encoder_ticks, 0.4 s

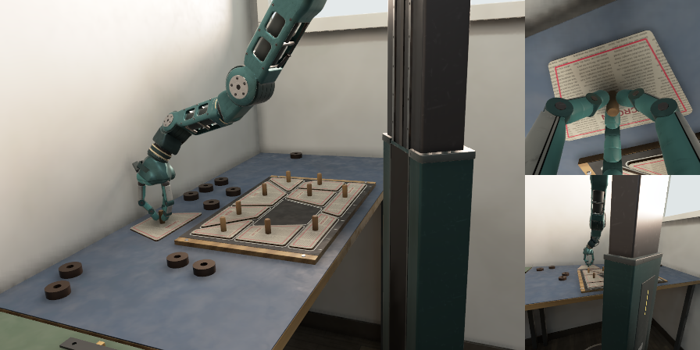R joints 39 30 44 39 -52 111, 496 -262 851, 0 0 -100, -98 -20 0, 11, tips 0 -13 153, 12 7 153, -12 7 154. Torso joints 832. Base. Camera 287 990 1287, -6 -96 -27, -100 8 -6
2487,2390,2545,2488,1451,3314,11,0,-13,153,12,7,153,-12,7,154,832,0,0,2048

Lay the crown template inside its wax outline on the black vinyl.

2499,2372,2629,2484,1369,3325,0,0,1,145,-5,-3,141,7,-4,141,832,0,0,2048
